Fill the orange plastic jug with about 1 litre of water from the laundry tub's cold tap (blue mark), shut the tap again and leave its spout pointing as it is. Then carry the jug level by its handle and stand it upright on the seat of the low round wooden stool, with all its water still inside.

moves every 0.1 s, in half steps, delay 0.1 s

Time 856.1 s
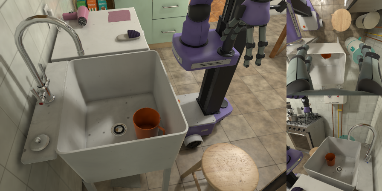C546 R573586386500600500518500402126t518426647i518574647m482574647r482426647e568520468

hold
R496504501500504500500t500506500i500494500m500494500r500506500
R490508500500512500500t500512500i500489500m500489500r500511500
R480516499500524500500t500511500i500489500m500489500r500511500
R470526500498538500500t500509499i500489499m500489499r500511499
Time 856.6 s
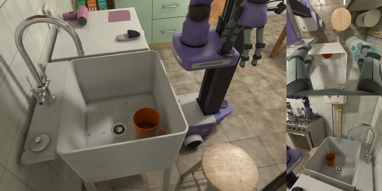C546 R571587385500600500511500401114t518435647i518565647m482565647r482435647e568520468

R456538501498552500500t500506500i500489500m500489500r500511500
R445546500498562500500t500505500i500489500m500489500r500511500
R439552499498572500500t500506500i500488500m500488500r500512500
R435554500498576500500t500507500i500489500m500489500r500511500
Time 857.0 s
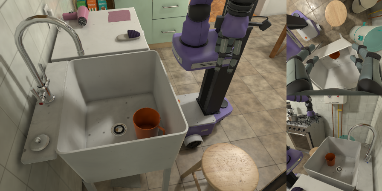C546 R561597385500600499469499405093t518443647i518552647m482552647r482448647e566520468

R433556500498578500500t500508500i500489500m500489500r500511500
R433558500498580502500t500508500i500488500m500488500r500512500
R433558500498578502500t500508500i500488500m500488500r500512500
R435558500498578502500t500509500i500488500m500488500r500512500
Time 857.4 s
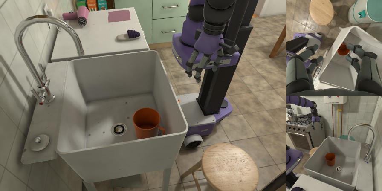C546 R546610385498600499420498441070t518453647i518539647m482539647r482461647e564522464

R435562500498578502500t500509500i500489500m500489500r500511500
R437564501498576502500t500511500i500495500m500495500r500505500e498522462
R437568501499576504500t500512500i500496500m500496500r500504500e497528456
R441574499501576504500t500505500e493532451
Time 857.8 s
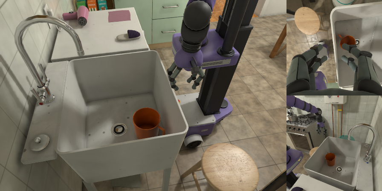C546 R531624385496600500400496497047t518465647i518528647m482528647r482472647e562526457

R443578500500574502500t500509497i500483495m500483495r500517495
R445582500501570504500t500503500i500499500m500499500r500501500
R449584499501566504500t500507499i500493498m500493498r500507498
R455586499500562502500t500501501i500507502m500507502r500493502
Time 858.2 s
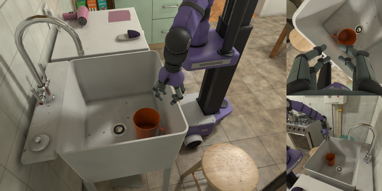C546 R519642385495600504414494551031t518473646i518520645m482520645r482480645e559535445

R460588502500558502500i500505501m500505501r500495501
R464592501500554502500
R468594503502550502500
R472596502502546502500
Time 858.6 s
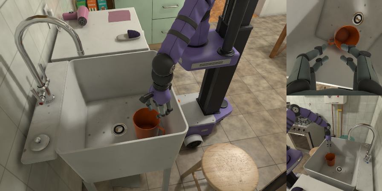C546 R510663385496600507445492583034t518475646i518525646m482525646r482475646e555547433

R478592501500538502500
R484588502500532502500
R490570503500524502500
R494548501500514502500
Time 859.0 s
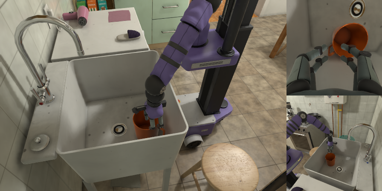C546 R505683386497599510471490595035t518475646i518526646m482526646r482474646e551563424

R498526500500508500500
hold
hold
R500498500
hold
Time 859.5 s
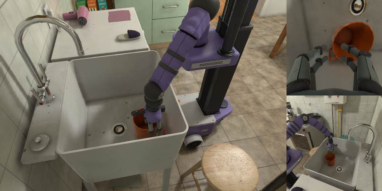C546 R505688386498599510476490596035t518475646i518526646m482526646r482474646e550568421

R500502500t500502500i500497500m500497500r500503500
R500510500t500503500i500494499m500494499r500506499
R498522498t500512496i500482494m500482494r500518494
R496538499t500502499i500497499m500497499r500503499
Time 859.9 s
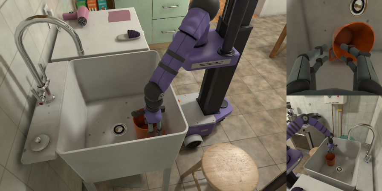C546 R505689386498599510476490596031t518476646i518523646m482523646r482477646e549569421

R496546501t500498501i500504501m500504501r500496501
R498544502i500509503m500509503r500491503
R504540501t500500502i500500502m500500502r500500502
R501532504t500504501i500497501m500497501r500503501
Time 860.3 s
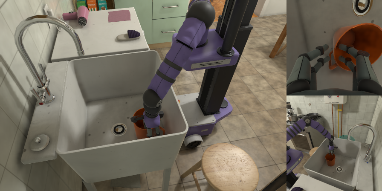C546 R504698385498599510475490596027t518478646i518521646m482521646r482479646e547576419

R495522505t500501500i500500501m500500501r500500501
R496512503t500510497i500488496m500488496r500512496
R498502500t500502500i500499500m500499500r500501500
hold
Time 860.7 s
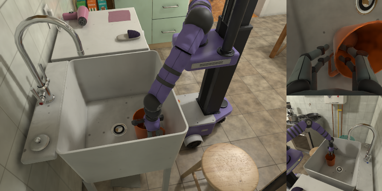C546 R504704386498599510475490596021t518481646i518518646m482518646r482482646e546580418

Rt500500502i500501502m500501502r500499502
Rt500504501i500497501m500497501r500503501
R504500497t500506500i500495500m500495500r500505500
Rt500507500i500494500m500494500r500506500
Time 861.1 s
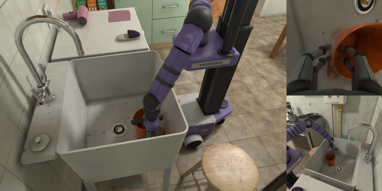C546 R503704386498599510476490597015t518485647i518516647m482516647r482484647e546579418

Rt500506500i500494500m500494500r500506500
Rt500506500i500495500m500494500r500505500
Rt500505500i500494500m500499500r500506500
Rt500509496i500489495m500489495r500511495
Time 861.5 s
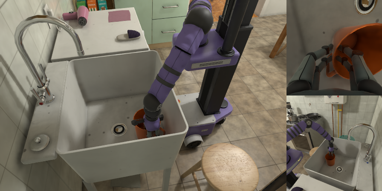C546 R504704386498599510475490596001t518492647i518509647m482510647r482491647e546580418

Rt500521487i500470481m500471482r500528482
Rt500531477i500457465m500457466r500541467
Rt500533475i500455461m500455463r500543464
Rt500532476i500455462m500456464r500542465
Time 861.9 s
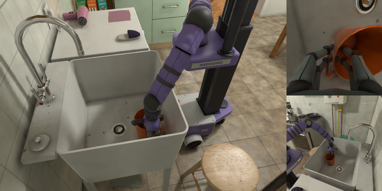C546 R504704386498599510475490596000t519496646i518508646m482507645r482495645e546580418

Rt499531477m500457465
hold
R498498502
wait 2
R500498498500498500500
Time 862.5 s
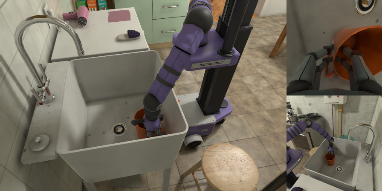C546 R504704386498599510476490596000t519496646i518508646m482507645r482495645e546579418

R494498489500494500500
R487498478500486500500
R477498467500476500500
R469498458500470500500
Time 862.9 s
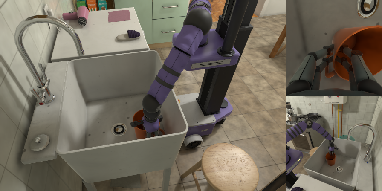C546 R502703383497599510470490595000t519496646i518508646m482507645r482495645e545581418

R463498455500466500500
R461498457500464500500
R455498466500464502500
R450498477500466502500
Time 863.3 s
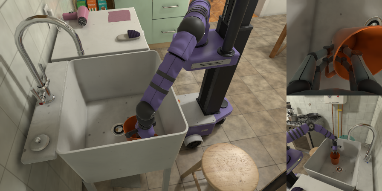C546 R494703374495599509447490584000t519496646i518508646m482507645r482495645e540589418

R448498490500466500500
R446498502500464500500
R447498508498464500500
R448498516498464500500
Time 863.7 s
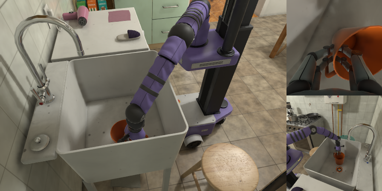C546 R483703371492599508426489566000t519496646i518508646m482507645r482495645e532595420

R447500524500464500500
R448498530500464500500
R451498536500464500500
R451498540500466502500
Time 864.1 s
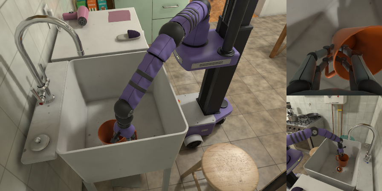C546 R471703376491599505410490543000t519496646i518508646m482507645r482495645e523594424

R454498547500466502500
R459498553500464500500
R464500558500464500500
R467500562500466500500
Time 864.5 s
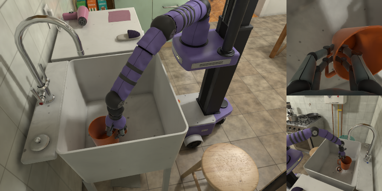C546 R460703386490599502402489517000t519496646i518508646m482507645r482495645e515590430

R473500561500468500500
R476500556500472500500
R482500543500478500500t500530478i500455461m500457466r500541466
R488500530500486500500
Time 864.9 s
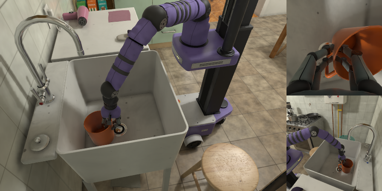C546 R454703399489599499401489492000t519496646i518508646m482507645r482495645e507584438

R496498515
R499498504502498500500
hold
hold
